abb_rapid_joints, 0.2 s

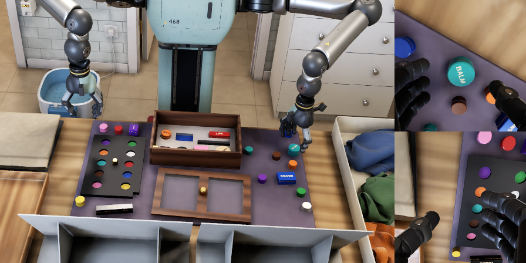R joints 137 62 -137 128 -74 14 49, 413 -331 177, 1 1 -100, -17 98 1, 50, tips 0 -35 145, 23 33 146, 0 33 146, -23 33 146. L joints 111 72 -126 124 -73 -3 -18, 393 372 68, -1 0 -100, 92 40 -1, 71, tips 0 44 145, 23 -44 146, 0 -44 146, -23 -45 146. Torso joints 717. Base. Camera 1822 -46 1314, -76 4 -65, 1 100 6
T_ROB_R: MoveAbsJ [137.5,61.5,-137.4,127.6,-73.7,13.9,49.1], vmax, fine, tool0;
T_ROB_R: g_MoveTo 49.6;
T_ROB_R: Set_thumb [0.0,-34.7,144.9];
T_ROB_R: Set_index [23.0,32.6,146.5];
T_ROB_R: Set_middle [0.0,32.6,146.5];
T_ROB_R: Set_ring [-23.0,32.6,146.5];
T_ROB_L: MoveAbsJ [111.1,72.4,-125.8,123.6,-73.5,-3.0,-17.7], vmax, fine, tool0;
T_ROB_L: g_MoveTo 71.1;
T_ROB_L: Set_thumb [0.0,44.4,145.2];
T_ROB_L: Set_index [23.0,-44.1,146.4];
T_ROB_L: Set_middle [0.0,-44.5,146.4];
T_ROB_L: Set_ring [-23.0,-44.8,146.4];
Set_torso [717.3];
Set_base [0.0,0.0,0.0];

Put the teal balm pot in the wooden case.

T_ROB_R: MoveAbsJ [137.5,61.5,-137.4,127.6,-73.8,13.9,49.1], vmax, fine, tool0;
T_ROB_R: g_MoveTo 49.8;
T_ROB_R: Set_thumb [0.0,-34.7,145.0];
T_ROB_R: Set_index [23.0,32.9,146.5];
T_ROB_R: Set_middle [0.0,32.9,146.5];
T_ROB_R: Set_ring [-23.0,32.9,146.5];
T_ROB_L: MoveAbsJ [109.9,72.4,-126.2,122.8,-72.3,-4.2,-18.4], vmax, fine, tool0;
T_ROB_L: g_MoveTo 69.1;
T_ROB_L: Set_thumb [0.0,44.0,144.8];
T_ROB_L: Set_index [23.0,-43.1,146.4];
T_ROB_L: Set_middle [0.0,-43.0,146.4];
T_ROB_L: Set_ring [-23.0,-43.4,146.5];
Set_base [0.1,-0.1,0.0];
